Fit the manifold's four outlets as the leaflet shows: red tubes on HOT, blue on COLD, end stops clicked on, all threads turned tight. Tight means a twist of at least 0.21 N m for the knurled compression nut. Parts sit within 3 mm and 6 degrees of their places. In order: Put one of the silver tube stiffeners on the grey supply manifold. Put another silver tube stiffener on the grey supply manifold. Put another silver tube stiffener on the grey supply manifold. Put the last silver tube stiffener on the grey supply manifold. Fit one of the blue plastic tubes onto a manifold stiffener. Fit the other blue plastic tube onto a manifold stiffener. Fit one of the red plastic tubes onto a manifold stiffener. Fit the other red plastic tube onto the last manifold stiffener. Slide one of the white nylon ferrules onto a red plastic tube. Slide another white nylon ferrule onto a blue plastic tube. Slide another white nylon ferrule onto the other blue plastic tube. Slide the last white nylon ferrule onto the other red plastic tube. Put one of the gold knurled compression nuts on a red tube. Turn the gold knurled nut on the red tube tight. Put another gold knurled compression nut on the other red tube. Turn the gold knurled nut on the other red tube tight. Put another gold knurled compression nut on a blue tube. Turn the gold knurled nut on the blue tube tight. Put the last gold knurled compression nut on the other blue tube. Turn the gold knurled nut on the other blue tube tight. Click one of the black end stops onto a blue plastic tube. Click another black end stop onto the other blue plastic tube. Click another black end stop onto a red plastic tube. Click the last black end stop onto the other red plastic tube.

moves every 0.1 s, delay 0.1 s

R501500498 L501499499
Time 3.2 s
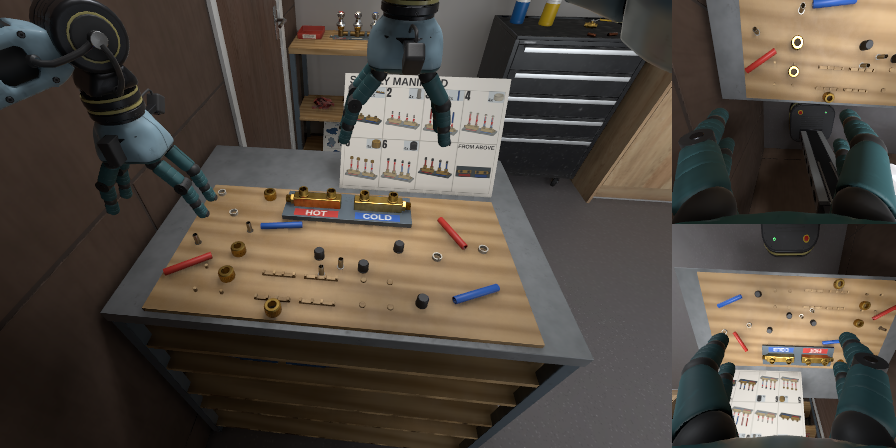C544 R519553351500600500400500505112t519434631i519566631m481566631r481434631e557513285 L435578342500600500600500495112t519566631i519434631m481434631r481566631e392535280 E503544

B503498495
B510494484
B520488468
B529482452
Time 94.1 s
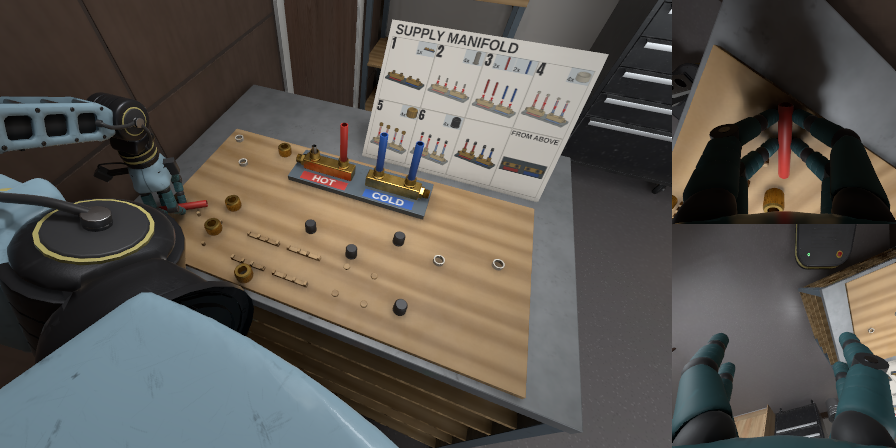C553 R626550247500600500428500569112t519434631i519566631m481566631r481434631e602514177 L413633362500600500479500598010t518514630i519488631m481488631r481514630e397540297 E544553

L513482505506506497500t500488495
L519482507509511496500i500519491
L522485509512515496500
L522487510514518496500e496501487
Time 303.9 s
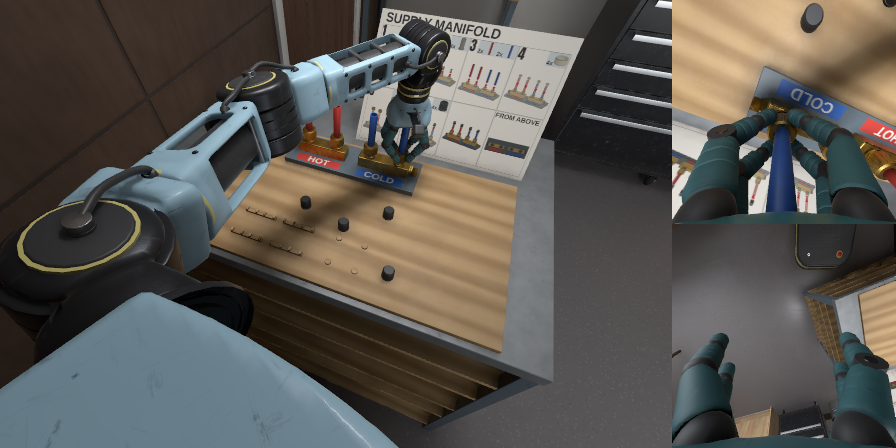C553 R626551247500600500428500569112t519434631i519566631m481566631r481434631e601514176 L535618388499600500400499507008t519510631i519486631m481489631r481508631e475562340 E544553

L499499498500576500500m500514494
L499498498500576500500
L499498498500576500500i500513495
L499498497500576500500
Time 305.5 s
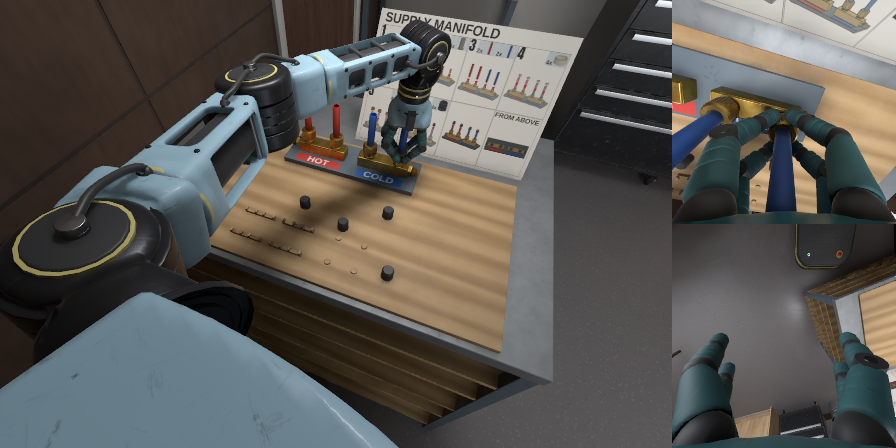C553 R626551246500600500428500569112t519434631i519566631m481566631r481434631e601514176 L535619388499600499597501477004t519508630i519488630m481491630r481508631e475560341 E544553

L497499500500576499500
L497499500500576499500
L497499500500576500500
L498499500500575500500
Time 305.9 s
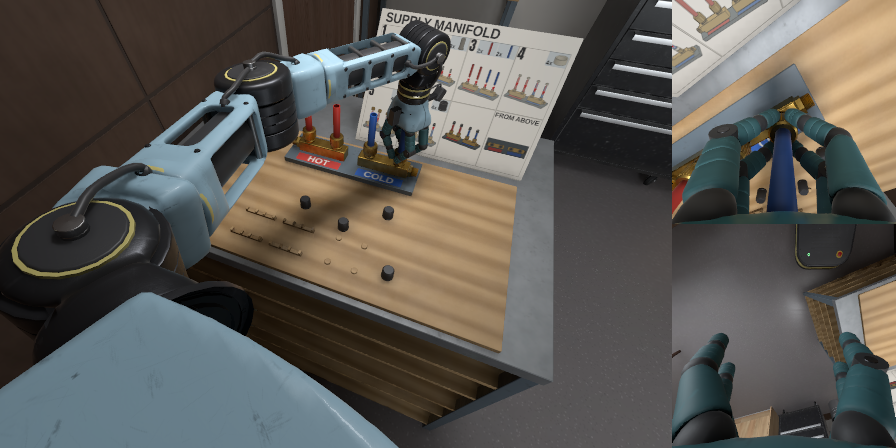C553 R626551247500600500428500569112t519434631i519566631m481566631r481434631e601514176 L535619388500600500540500408004t519508630i519488630m481491630r481508631e475560341 E544553

L498498500500575500500
L498498500500573500500
L498499500500568500500
L498499500500548500500
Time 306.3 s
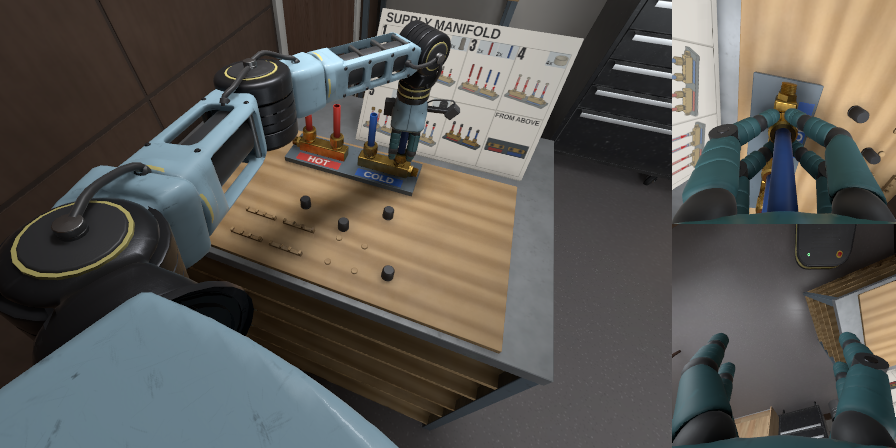C553 R626551247500600500428500569112t519434631i519566631m481566631r481434631e601514176 L535619388499600500461499408004t519508630i519488630m481491630r481508631e475559341 E544553

L499498500500527500500
L499498500500511500500
hold
hold
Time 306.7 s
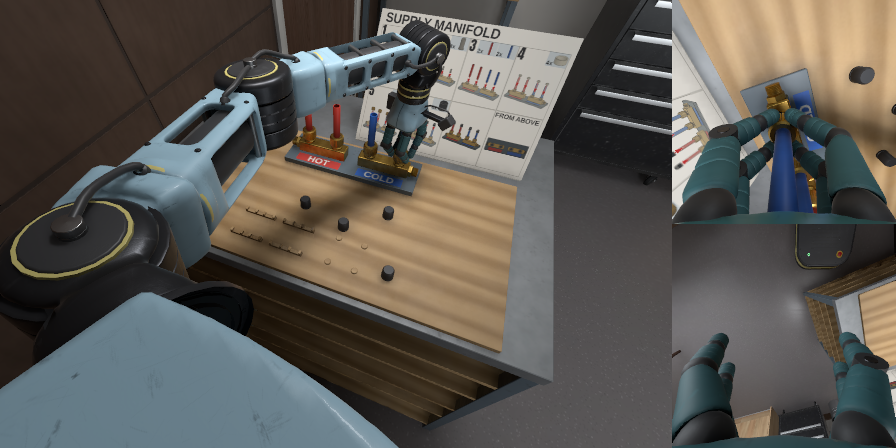C553 R626551247500600500428500569112t519434631i519566631m481566631r481434631e601514176 L535619388499600500433499425004t519508630i519488630m481491630r481508631e475559341 E544553

hold
Lt499493496
Lt499497498i500508497m500507497r500492496
Lt499504500i500500499m500498499r500502498
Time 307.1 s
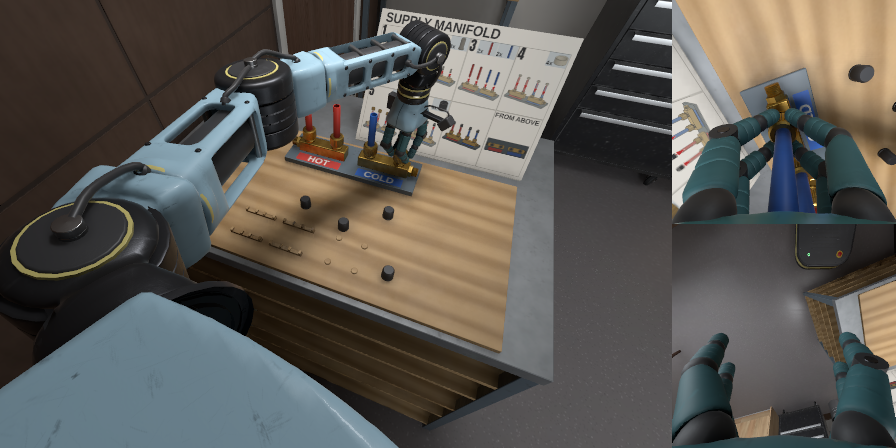C553 R626551247500600500428500569112t519434631i519566631m481566631r481434631e601514176 L535619388499600500433499426005t519509630i519488630m481491630r481508631e475559341 E544553

L499498499500495500500t499509501i500495501m500492501r500509500
L498499499500476500500t499509501i500494501m500491501r500509500
L498499499500455500500t499508501i500494501m500491501r500509501
L498500499500438500500t500503500m500496500r500504500
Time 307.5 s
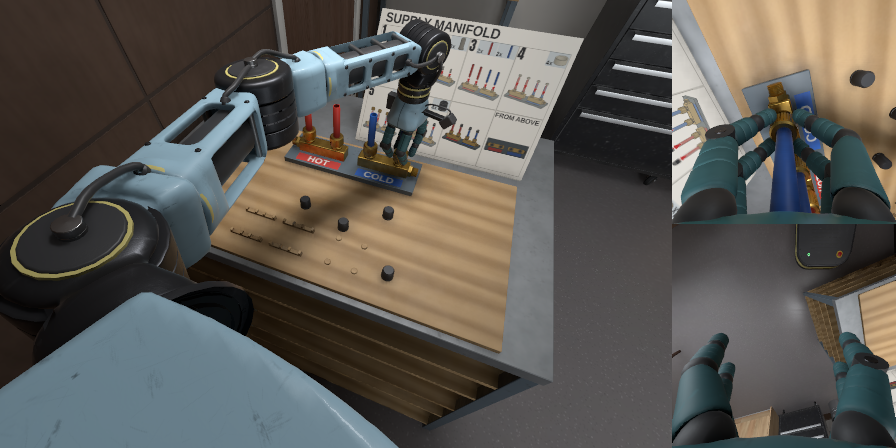C553 R626551247500600500428500569112t519434631i519566631m481566631r481434631e601514176 L535618388499600500449499414019t518519631i519483631m481483631r481517631e475559341 E544553

L499500499500429500500t501500500i500499500m500499500r500501500
L499499499501426500500t500499500m500501500
L499499499501425500500t500499500r500499500
L499499498501425500500
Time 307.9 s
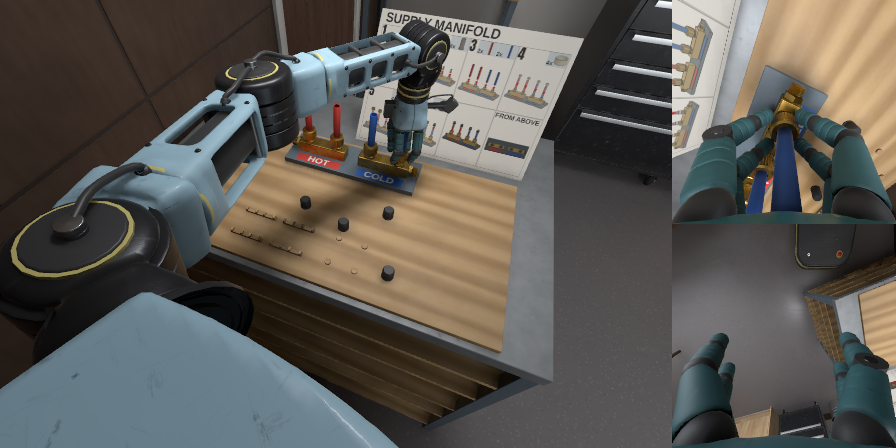C553 R626551247500600500428500569112t519434631i519566631m481566631r481434631e601514176 L535618388499600500525500403021t519519631i519481631m481482631r481519631e475559341 E544553

L499499498500425500500
L499499498500425500500
L499500499500425500500
L499500499500425500500
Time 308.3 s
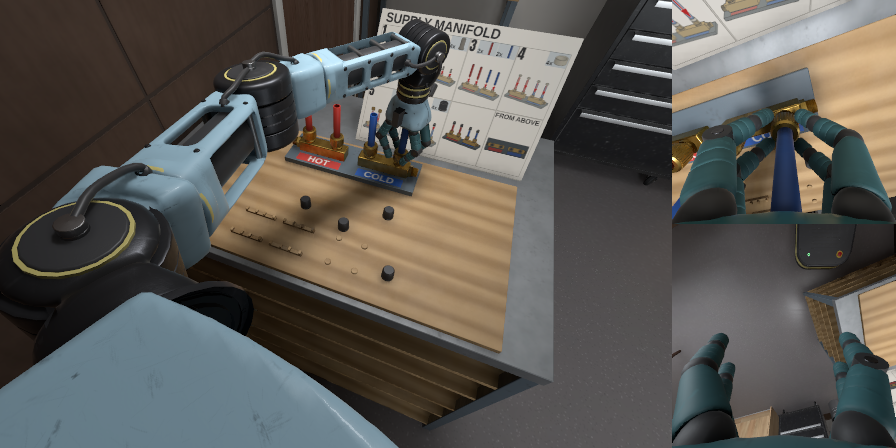C553 R626551247500600500428500569112t519434631i519566631m481566631r481434631e601514176 L535618388500600499588500452021t519518631i519481631m481482631r481518631e475560341 E544553

L499500499500425500500
L499499499500425500500
L499499499500425501500
L499499499500425501500
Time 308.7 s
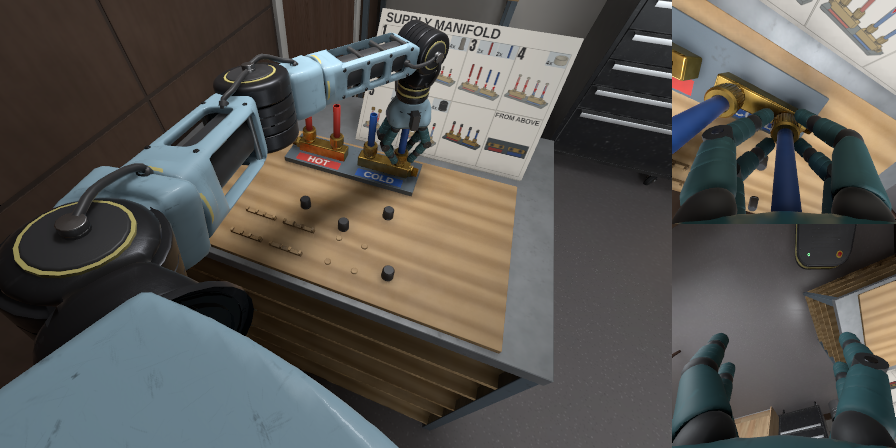C553 R626551247500600500428500569112t519434631i519566631m481566631r481434631e601514176 L535619388500600499598500521021t519518631i519481631m481482631r481518631e475560341 E544553

L499499499500425501500
L499499499501425500500
L499499499501425500500
L499500499501425500500
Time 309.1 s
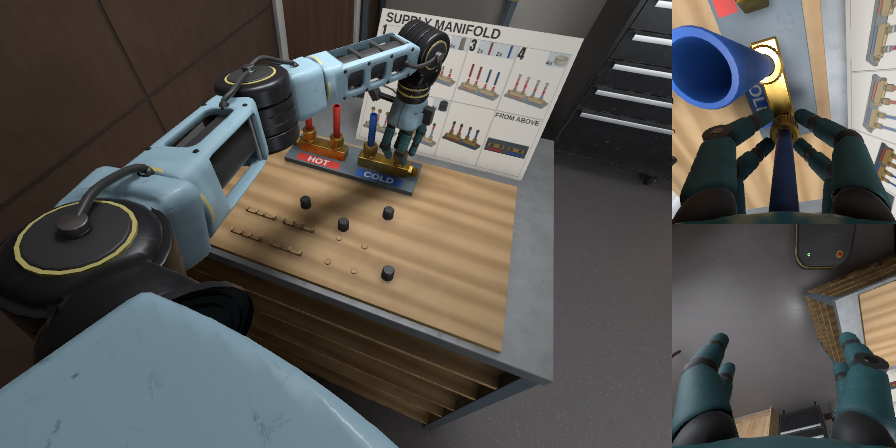C553 R626551247500600500428500569112t519434631i519566631m481566631r481434631e601514176 L535618388500600500551500586021t519518631i519481631m481482631r481518631e475561341 E544553

L499500499500424500500
L499500499500424500500
L499499499500425500500
L499499499500425500500
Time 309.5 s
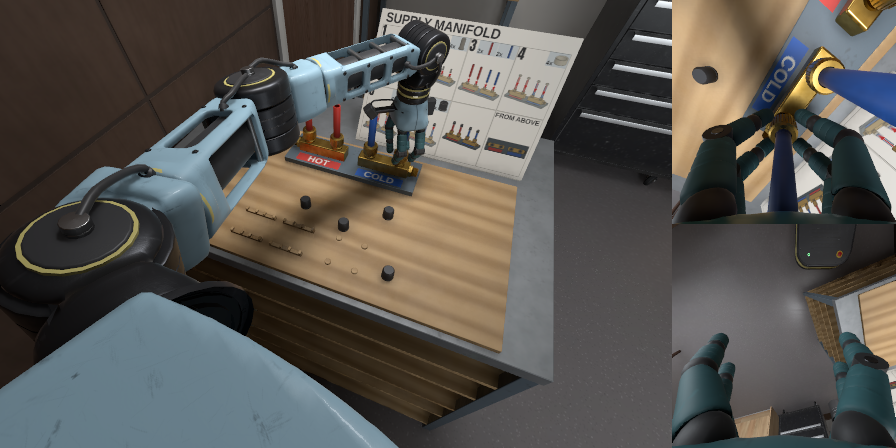C553 R626551247500600500428500569112t519434631i519566631m481566631r481434631e601514176 L535619388500600500471500596021t519518631i519481631m481482631r481518631e475561341 E544553

L499499499500425500500
L499499498500425500500
L499499498500425500500
L499499499500425500500
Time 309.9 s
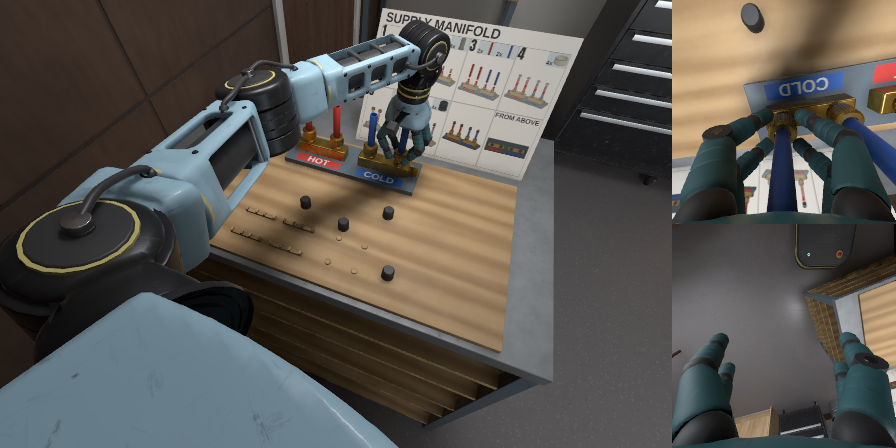C553 R626551247500600500428500569112t519434631i519566631m481566631r481434631e601514176 L535618388499600500406499535021t519518631i519481631m481482631r481518631e475562341 E544553

L499500499500429500500
L499500499500448500500
L499500499500470500500
hold
